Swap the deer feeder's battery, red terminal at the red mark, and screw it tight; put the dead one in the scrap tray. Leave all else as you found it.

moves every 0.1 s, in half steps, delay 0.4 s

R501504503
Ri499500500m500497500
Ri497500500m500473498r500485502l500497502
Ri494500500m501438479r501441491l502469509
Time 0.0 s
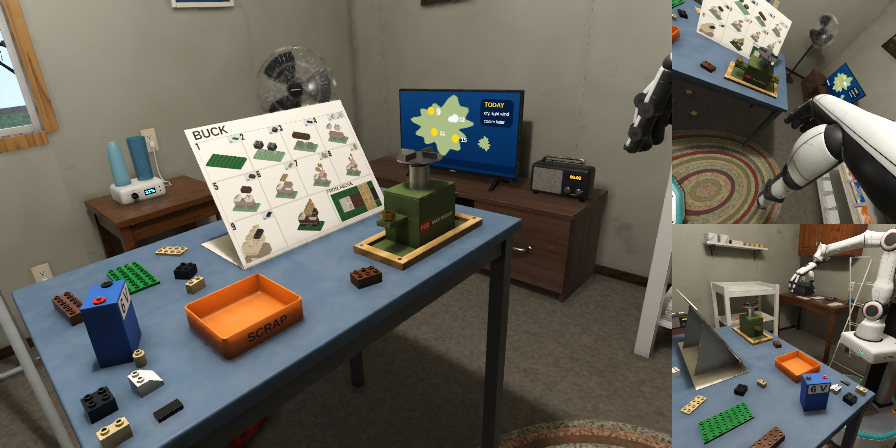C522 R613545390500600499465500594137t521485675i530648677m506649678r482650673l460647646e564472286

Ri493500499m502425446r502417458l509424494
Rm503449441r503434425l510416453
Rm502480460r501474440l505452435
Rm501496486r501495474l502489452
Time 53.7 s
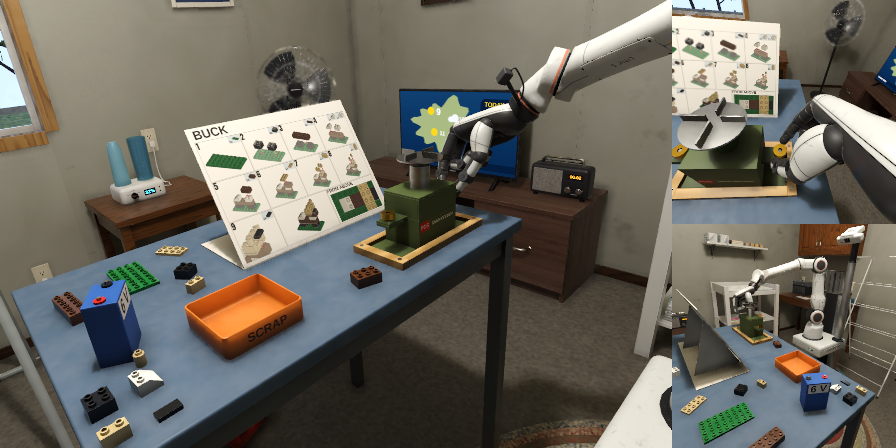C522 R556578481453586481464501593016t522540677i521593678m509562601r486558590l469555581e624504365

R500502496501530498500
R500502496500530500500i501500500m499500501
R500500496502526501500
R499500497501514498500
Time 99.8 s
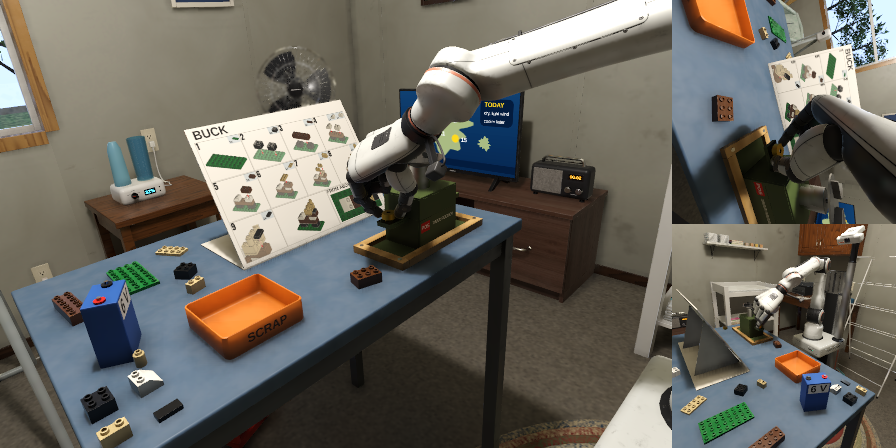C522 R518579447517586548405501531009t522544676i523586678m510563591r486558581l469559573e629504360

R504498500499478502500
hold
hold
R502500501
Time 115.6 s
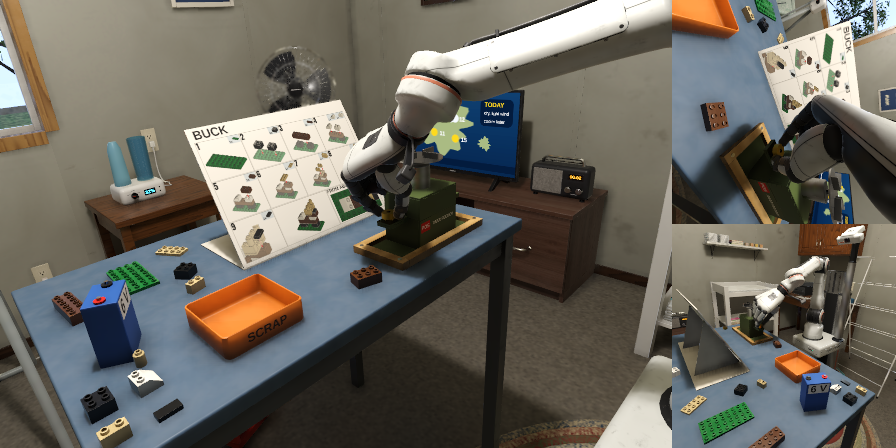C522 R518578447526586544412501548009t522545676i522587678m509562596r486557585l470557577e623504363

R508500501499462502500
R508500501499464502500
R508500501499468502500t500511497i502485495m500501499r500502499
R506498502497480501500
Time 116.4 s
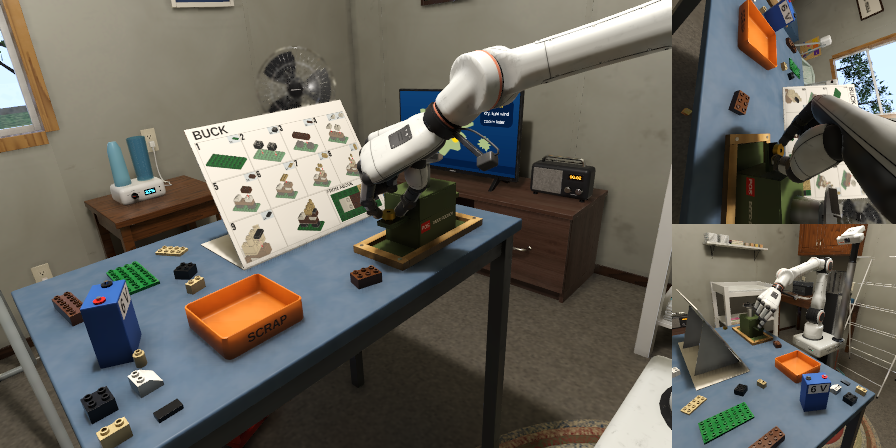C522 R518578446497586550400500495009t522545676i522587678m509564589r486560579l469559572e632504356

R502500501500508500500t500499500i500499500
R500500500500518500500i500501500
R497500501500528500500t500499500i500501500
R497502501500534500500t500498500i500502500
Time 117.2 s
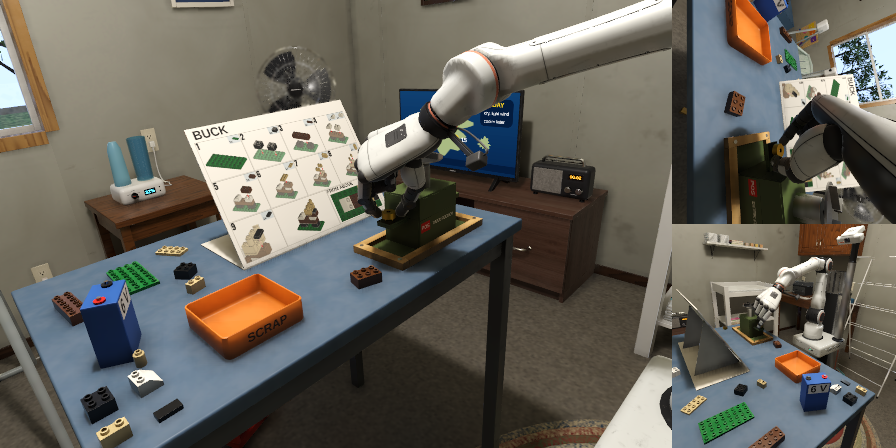C522 R518578446505587549400500510012t522543676i522589678m509564589r486561579l469559572e632504357

R495502502501540498500
R494502504503546499500t500499500m500499506r500498506l500498505
R494502504501562498500m499500507r500498506l501499505
R493502506501578498500m499500507r500499506l501499506
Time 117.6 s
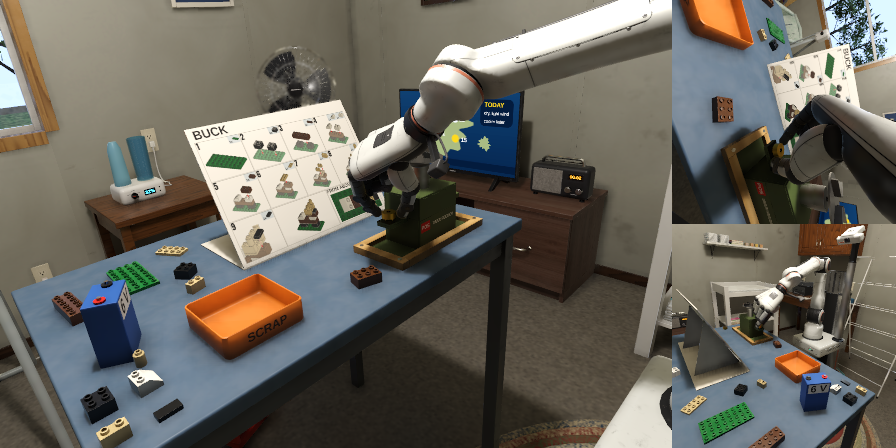C522 R518578447517587546406500535015t522541676i522591678m509564589r486561579l469559572e629504360

R493504508501584498500m500500507r500499504l501499505
R495504509501584496500m500500503r500500503
R496504509500582496500i499500500m500500503r500500502
R498504510498580495500l500500501
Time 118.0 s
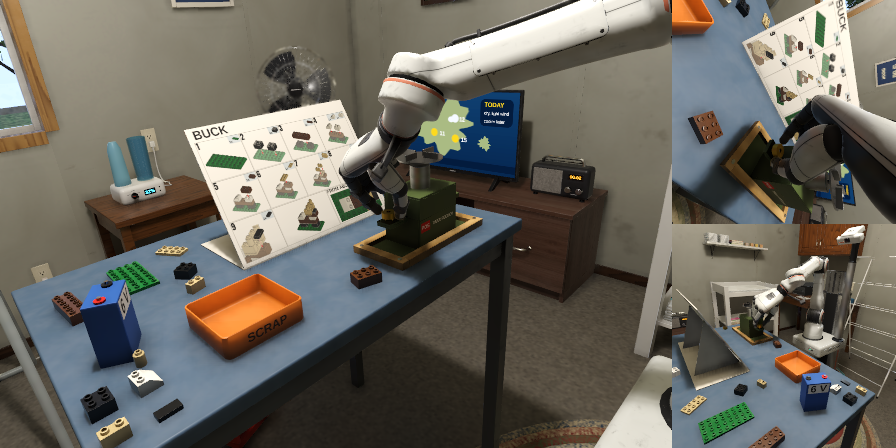C522 R517578447535587534430500572016t522541676i522593678m509562599r486557589l470556580e619504365

R503504510498574495500
R502504505498556495500
R502506501497526497500
R503506499499506497500
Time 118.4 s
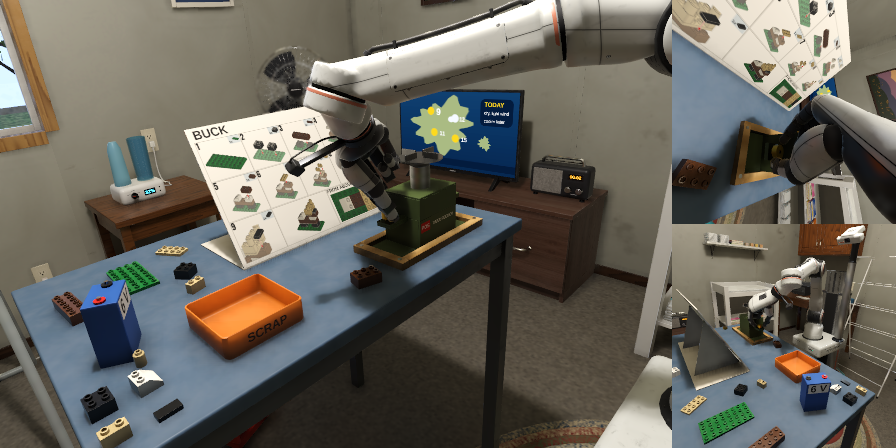C522 R517578448547588511478499598016t522540676i522593678m509561604r486557593l470555584e595510373

hold
hold
Rt500503501i501493500
R504502500498498499500
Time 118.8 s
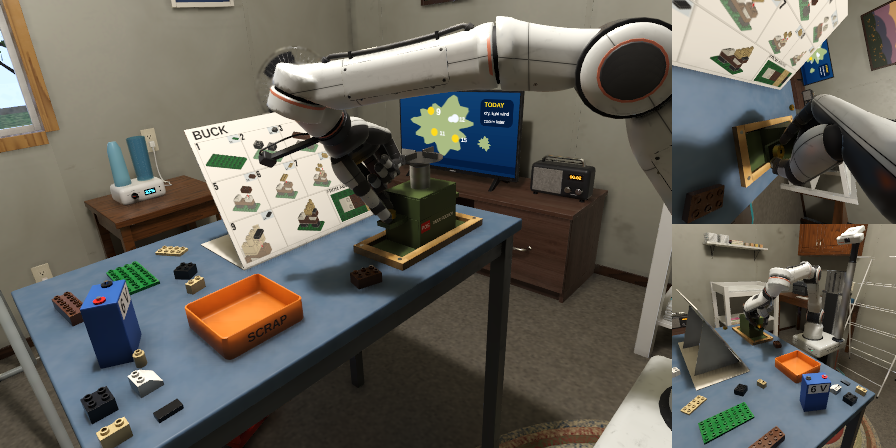C522 R517578448548587491518500598016t522540676i521594678m509561605r486557593l470555585e580518380

Rt500504500i501493499
R504500500500496500500t500506500i500498500
R503500499502494501500t500505499i500495499
R503500499502490501500t500510497i501489497m500500496r500500497l501501497
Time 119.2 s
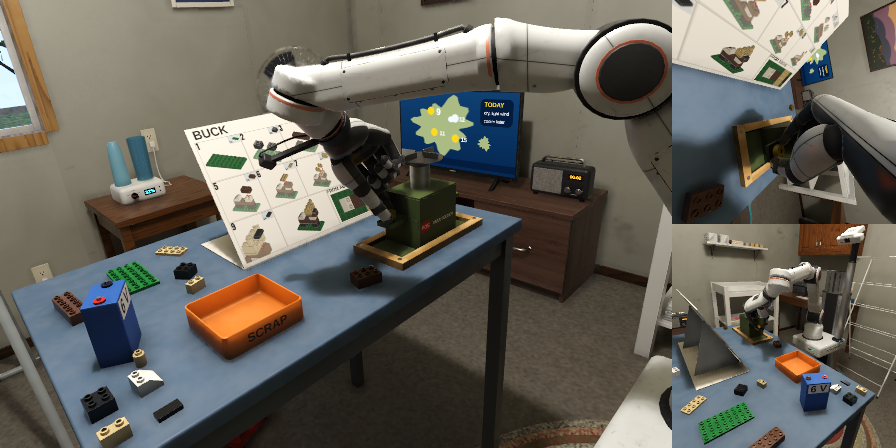C522 R517578448549587491517500598013t522542677i522590679m509561605r486557593l470555585e580518381

R503502497500474500500t500514495i502483494m500499495r500500496l501501496
R505500493500456500500t501515496m500500495r500500496
R504500491501436503500m500500495r500500496l501501496
R504500489501424503500t500516496i502486496m500500495r500500496
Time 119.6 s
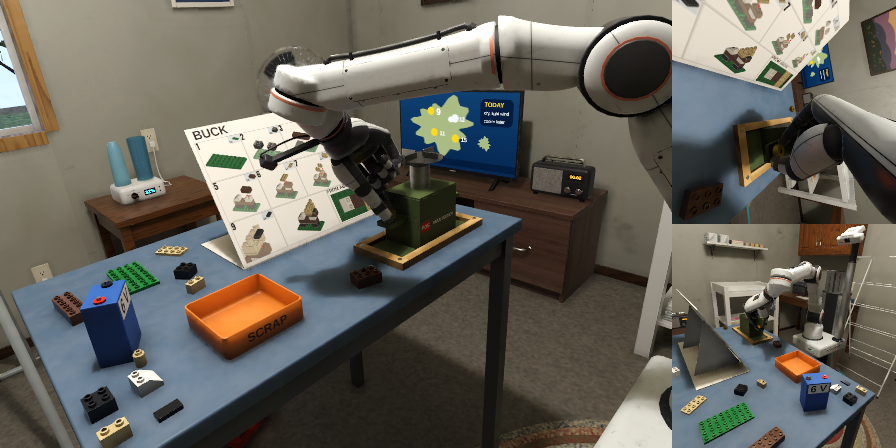C522 R517578448550587493514500599010t522544677i522587679m509561605r486557593l470555584e581518380

R507500488500418504500m500500496r500501496l501501497
R511500489500416504500m500500496r500501496l500501497
R512500490500416504500m500500496r500501496l500501497
R512500492500422504500m500500496r499501496l500501497
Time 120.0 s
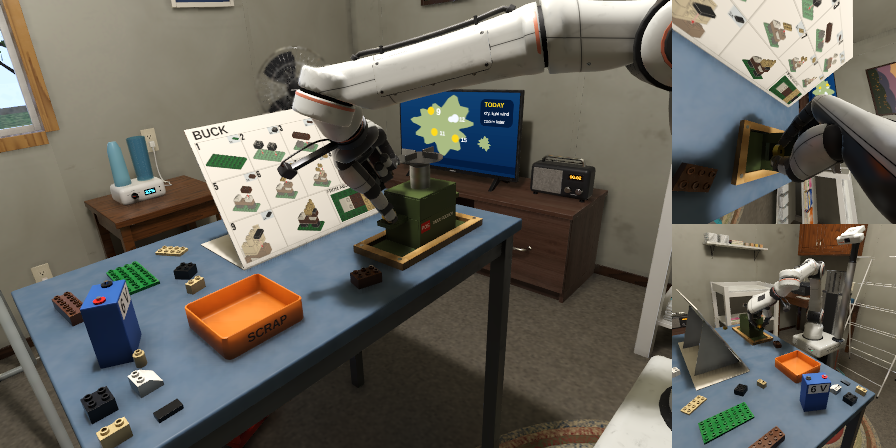C522 R517578448550586511477501597009t522544677i522585678m509562598r486557587l470557579e591511375

R510500495499440504500t499514496m500501496l500501497
R510500497499452504500r499502498
R509500499499458504500i503484495m500502498l500501499
R511500500499458504500
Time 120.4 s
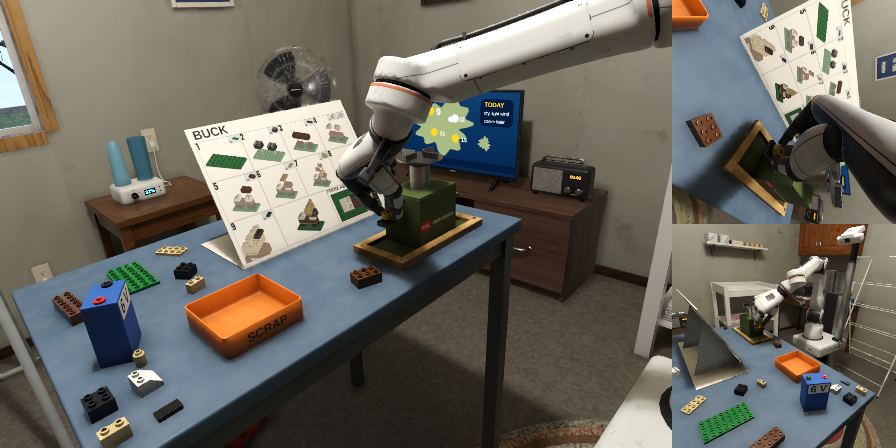C522 R517578447534586538424501565008t523545677i522586678m509562593r486558582l470558575e615504366

R508500501499458504500
R508500501499460502500
R508500501499464502500
R507500503499466502500
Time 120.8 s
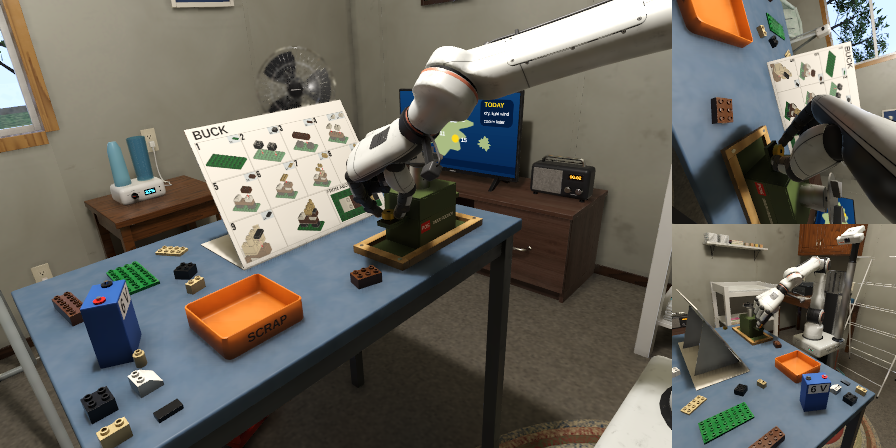C522 R518578446518586547406501534009t523545677i522586678m510564589r486560580l469560573e628504360

R507500503499468502500
R506500502499480502500
R503500503
R501500503498498499500
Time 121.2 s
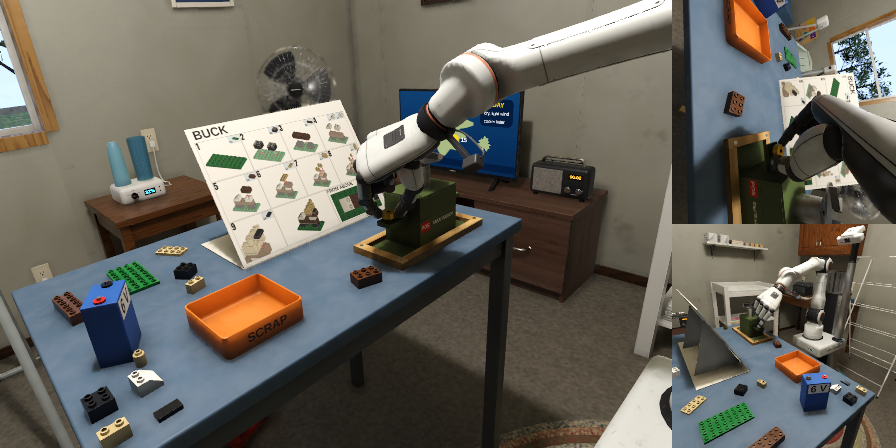C522 R518578446503586550400500506009t523545677i523587679m510564589r486560580l469560573e632504357

hold
R503500503500500500500
Rt499510497i502488496r500501499
R501500503500504500500t499503499i500496499
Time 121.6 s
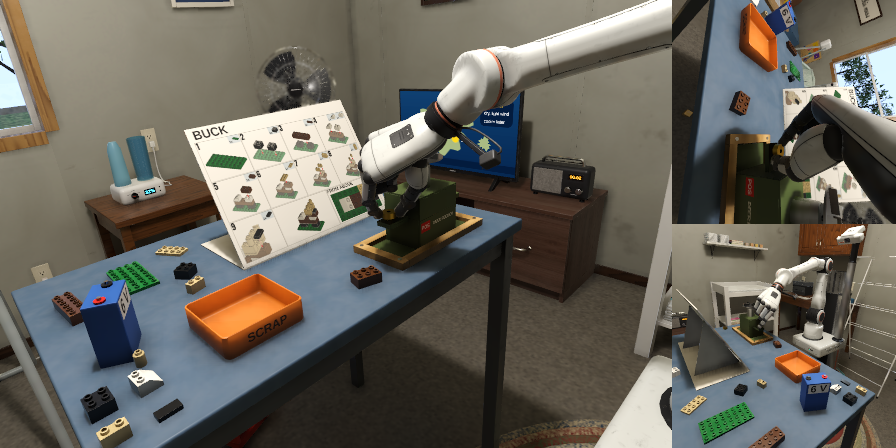C522 R518578446497587550400500494009t523545677i523586679m510564589r486560580l469560573e632504356

R501500503500508500500t500499500i500501500r500499500
R499500502500518500500t500499500r500499500
R498502499500528500500t500498500i500501500
R496502499500534500500t500498500i500501500
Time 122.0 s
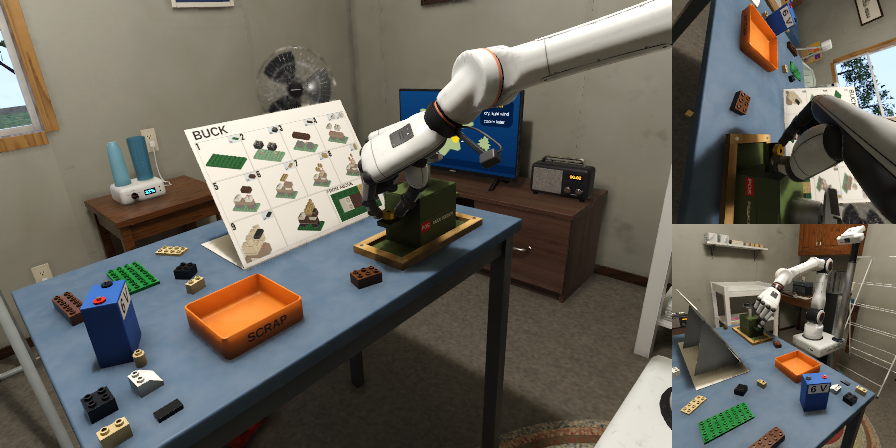C522 R518578446497587550400500493009t523545677i523587679m510564589r486560580l469560573e632504356

R496502500500538500500t500495500i499505499m500499502r500500502l500499502
R496502500500540500500t500497500i499505499m500500503r500499502l500500504
R495502502503540499500t499499500i499503499m499498509r500498508l500498505
R495500502503540499500m499499506r500499506l501497508
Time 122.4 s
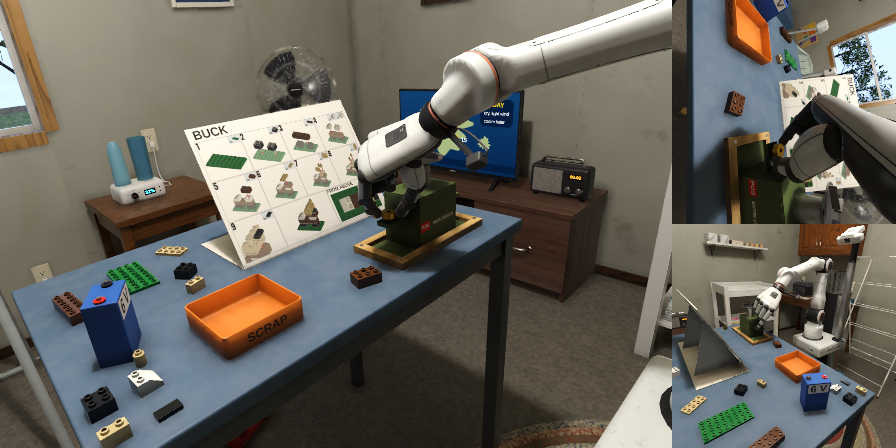C522 R518578446505587549400500510013t523542677i523589679m510564589r486560580l469560572e632504357

R495502502501540498500i500499500m500499509r500499504l502497505
R497502501501546498500m500500507r500500503l501498504
R494502504501562498500m500500507r500500503l500500503
R493502506501576498500r500500503l500500503
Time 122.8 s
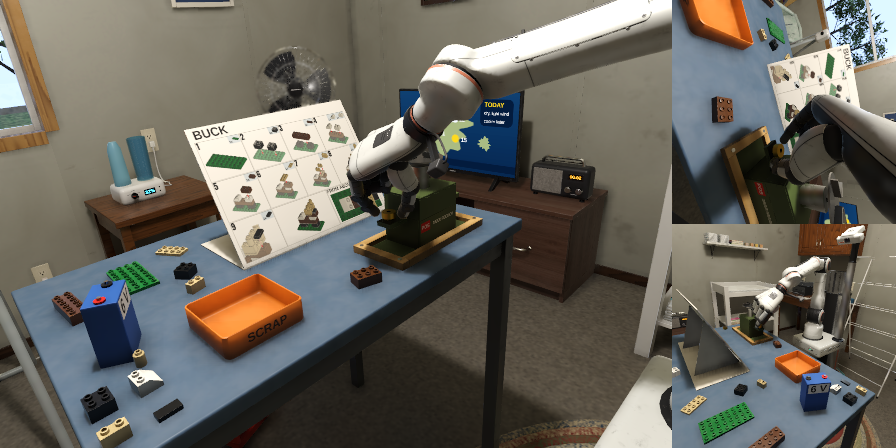C522 R518578447517587546406500535018t522539677i522594678m509563593r486558584l468559576e629504360

R493504508501582498500r500500503
R495504509501582498500r500500503
R496504509500584496500
R501504509498580495500
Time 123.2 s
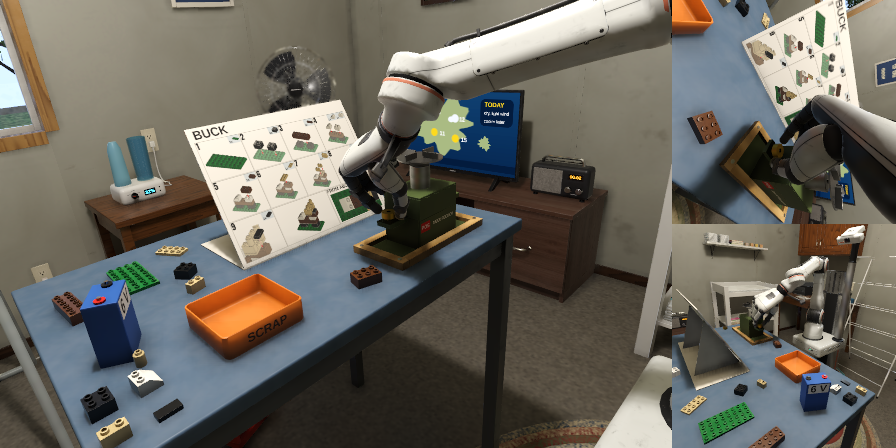C522 R517578447535587534431500572017t522540677i522594678m509562604r486557590l469556584e618504365

R502506507498576495500
R502506505498556495500
R502506501497528497500
hold
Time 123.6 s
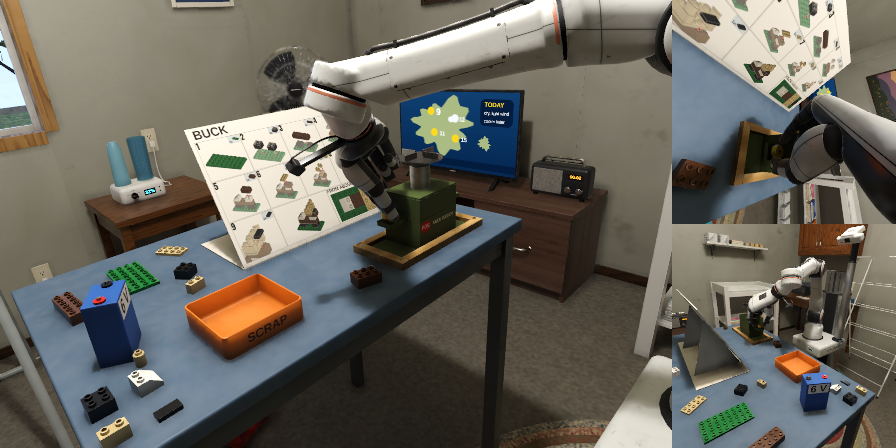C522 R517577448548587508485499599017t522540677i522594678m509562605r486557594l469556585e595510373

hold
R503504499
hold
Rt500503500i500498500
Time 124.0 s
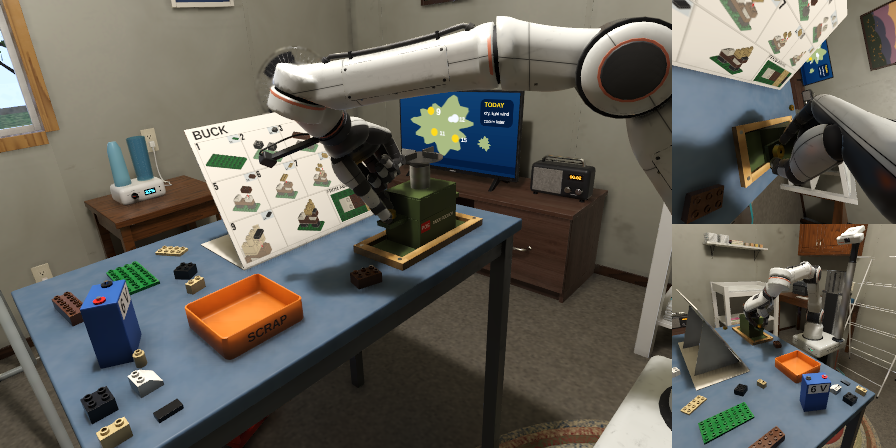C522 R517578448548587491518500598017t522540677i522594678m509562605r486557594l469556585e580518380

R503502499500498500500t500505500i500496500
hold
R504502500500498500500t500504500i500496500
R504502500500496500500t500499500i500496500
